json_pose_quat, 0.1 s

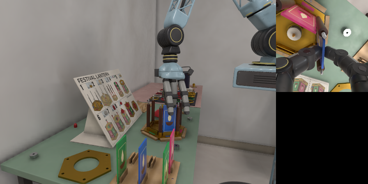R 382 362 144, -8 8 -99, -68 72 11, 0, tips 0 -11 175, 30 95 176, 0 10 178, -30 95 177. Camera 88 1027 357, 55 -81 -21, -82 -57 0
{"arm": {"position": [0.382, 0.362, 0.144], "rotation": [0.020, 0.370, -0.927, -0.053], "gripper": 0.000, "thumb": [0.000, -0.011, 0.175], "index": [0.030, 0.095, 0.176], "middle": [0.000, 0.010, 0.178], "ring": [-0.030, 0.095, 0.177]}}

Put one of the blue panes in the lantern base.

{"arm": {"position": [0.382, 0.362, 0.137], "rotation": [0.019, 0.370, -0.927, -0.053], "thumb": [0.000, 0.001, 0.170], "middle": [0.000, -0.010, 0.168], "ring": [-0.030, 0.094, 0.177]}}
